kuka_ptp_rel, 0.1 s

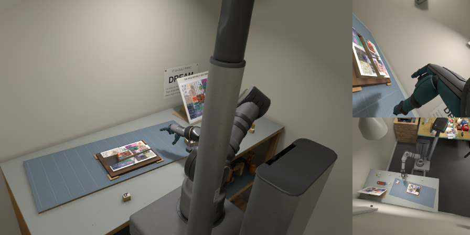R joints 87 56 40 112 -91 -42 7, 479 -224 98, 64 5 -77, 72 32 62, 52, tips 13 -5 104, 13 83 106, 5 36 62. Torso joints 590. Base. Camera -280 466 738, 64 -62 -46, -67 -74 7

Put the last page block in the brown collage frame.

PTP_REL {A1 -3.06, A2 -1.07, A3 -4.16, A4 -5.90, A5 -8.96, A6 -2.98, A7 3.12}
GRIP(51.4)
